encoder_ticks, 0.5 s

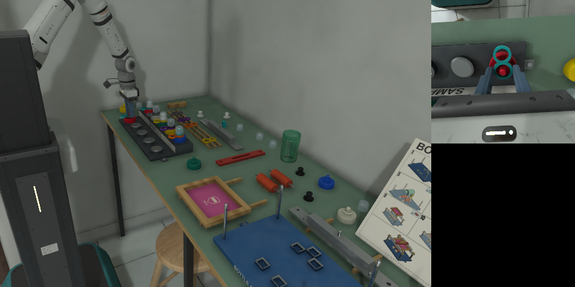R joints 62 38 115 0 27 -154, 283 -426 51, 0 -1 -100, 100 3 0, 35. Torso joints 527. Base. Camera -1136 -23 631, 76 -46 -45, -50 -86 3
2757,2485,3353,2046,2350,297,35,527,0,0,2048

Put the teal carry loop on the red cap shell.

2756,2494,3351,2046,2343,297,31,527,0,0,2048
